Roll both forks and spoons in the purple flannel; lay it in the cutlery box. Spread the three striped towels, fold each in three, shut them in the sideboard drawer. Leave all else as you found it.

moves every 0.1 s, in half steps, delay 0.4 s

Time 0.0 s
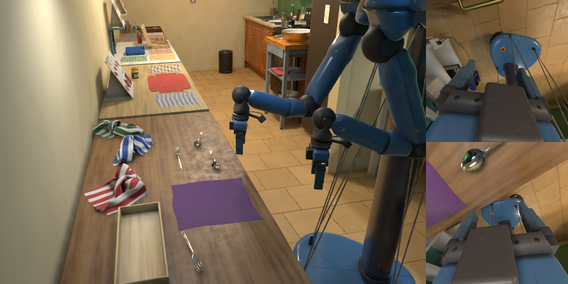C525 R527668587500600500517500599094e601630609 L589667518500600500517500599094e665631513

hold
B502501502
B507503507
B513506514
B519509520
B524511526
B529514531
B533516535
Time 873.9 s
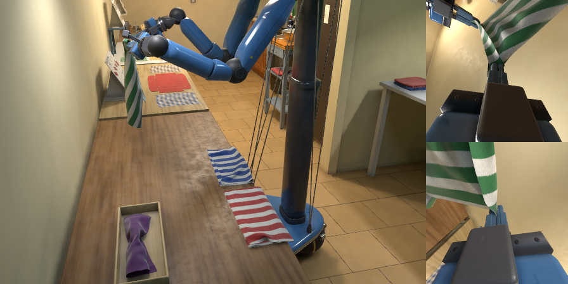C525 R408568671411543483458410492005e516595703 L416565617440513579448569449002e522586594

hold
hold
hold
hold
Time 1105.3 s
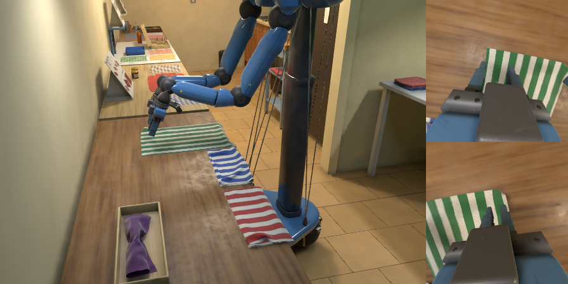C525 R415674684461592492480500598019e512623718 L427663623460591492480500598048e529623627

hold
hold
R496504499500500500528 L496506499
R491508496 L491516498
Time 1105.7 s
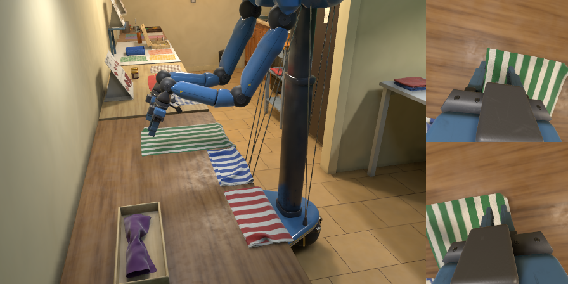C525 R414670683460591492480500598019e511623717 L427664623460591492480500598048e529623627

R483516492 L482530497
R476524492 L474540495
R473530492 L471548496
R474530491 L471550496
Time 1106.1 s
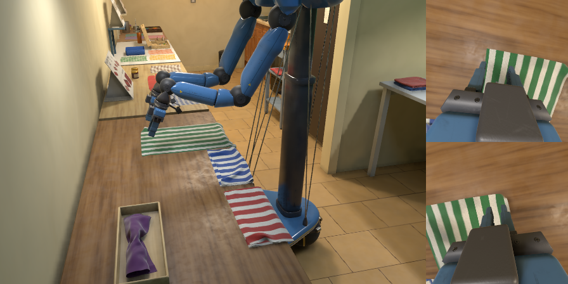C525 R413670683460591492480500598019e511623717 L426665623460591492480500598048e529623627

R479528492 L475544496
R486526495 L482536497
R492522497 L490530497
R498520499 L496526499
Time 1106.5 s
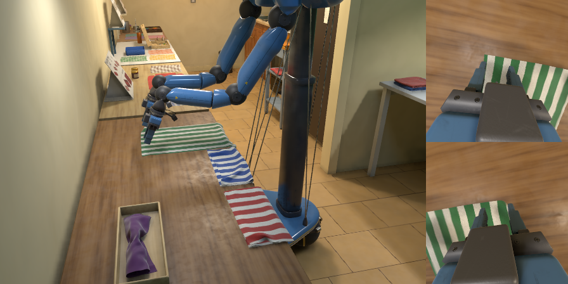C525 R408676681460591492480500598047e506620715 L420674622460592492480500598048e524620627

R503518500 L498520499
R504516501 L500516500
R506514502 L500512500
R509510502 L502508501
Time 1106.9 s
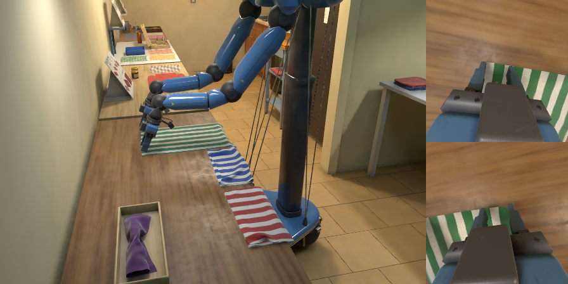C525 R405682680460591492480500598047e502618714 L417683621460591492480500598048e519617627

R509508502 L502506501
hold
R503504500
R502504501
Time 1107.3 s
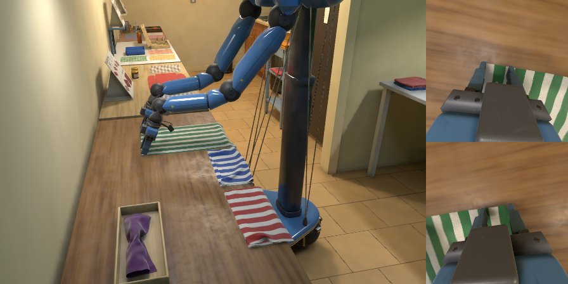C525 R406686680460591492480500598047e503618714 L416686621460591492480500598048e518616626

R502504501
hold
R502504501500500500496 L502506501500500500496
hold
R501504498
L502506501501500498496
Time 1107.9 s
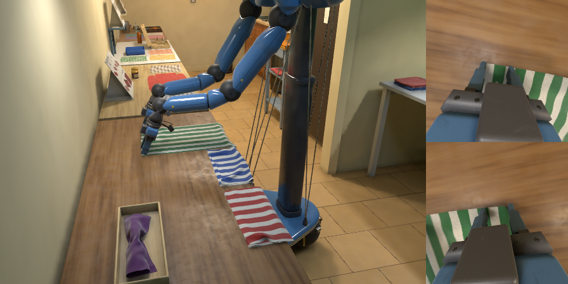C525 R407686680460591492480500598047e503618714 L416686621460591492480500598048e518616627

R500504500500500497505
R500504500500500497505 L500506500500500500496
R502504501501500498505
R502504501500500500505 L503506500500500497496
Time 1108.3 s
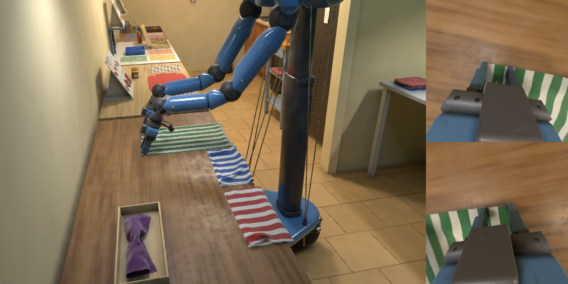C525 R407686680459591492480500598046e504619714 L416686622459591492480500598044e518616627

R500504500500500500505
R500504500500500500505 L501506498500500500496
R500504500500500500505
R499504502501500498505 L501506498500500500496
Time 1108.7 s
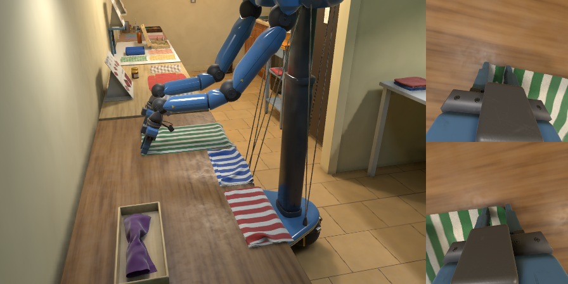C525 R407686680460591492480500598034e503618714 L416686622459591492480500598033e518616627

R499504502501500498505
R499504502500500500505 L501506498500500497496
R500504500500500500505
R500504500500500500505 L501506498500500500496
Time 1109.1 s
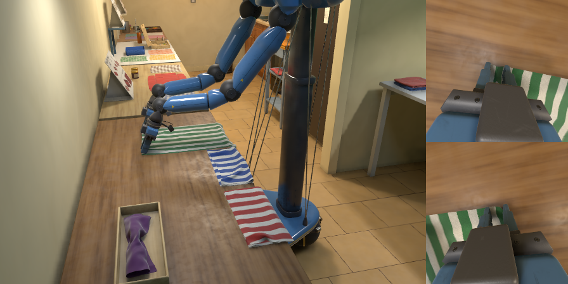C525 R407686680459591491480500598027e504619714 L416686622459591492480500598029e518616627

R500504500501500498505
R500504500501500498505 L501506498500500500496
R500504500500500500505
R500504500500500500505 L503506500500500497496
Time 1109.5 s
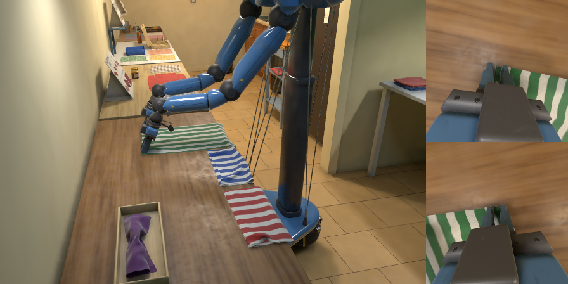C525 R407686680460591492480500598015e503618714 L416686622460591492480500598018e518616627

R500504500500500500505
R500504500500500500505 L500506500500500500497
R500504500500500500505
R500504500501500498505 L501506498500500500497
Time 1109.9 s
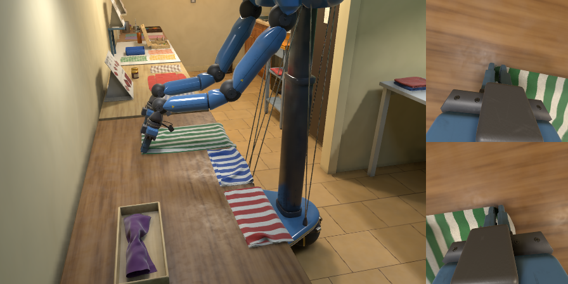C525 R407686680460591492480500598006e503618714 L416686622460591492480500598010e518616627

R499504502501500498490
hold
R500504500
L502506501
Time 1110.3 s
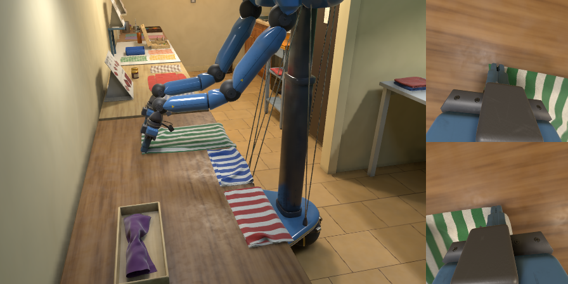C525 R407686680459591492480500598000e503618714 L416686622459591492480500598003e518616627

R501504496 L500506503500500497505
L500506503
R502504494 L501506506
R500504493 L500506507
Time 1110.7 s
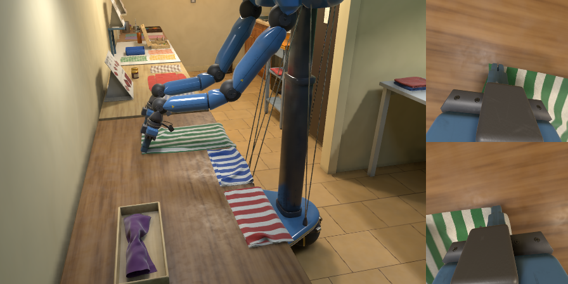C525 R407686680460591492480500598000e503618714 L416686622459591492480500598003e518616627

R500504493 L500506507
R502504494 L500506507
R502504494 L500506507
R501504496 L500506507
